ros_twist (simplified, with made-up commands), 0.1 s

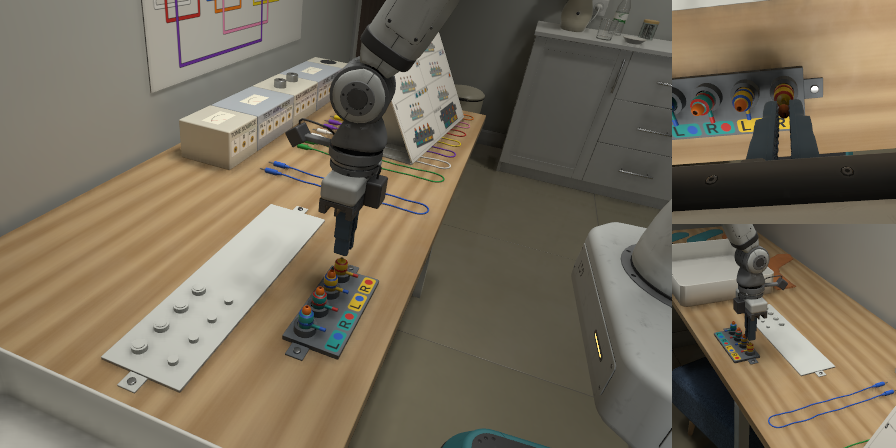R 499 18 70, 0 0 -100, -9 -100 0, 9. Base. Camera 375 597 464, 20 -83 -52, -95 -29 10

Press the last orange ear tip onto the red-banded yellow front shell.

twist: {linear: {x: -0.003, y: 0.006, z: -0.050}, angular: {x: 0.07, y: 0.05, z: 0.09}}
gripper: {position: 0.006}
cmd_vel: {linear: {x: 0.000, y: 0.000}, angular: {z: 0.00}}
